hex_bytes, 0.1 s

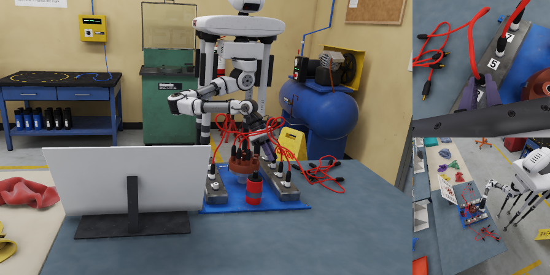R 285 506 1220, 45 80 -40, -66 0 -75, 15. Base. Camera 605, 1 33 94, 100 -4 0

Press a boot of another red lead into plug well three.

7FC809812800800800FFF800800800
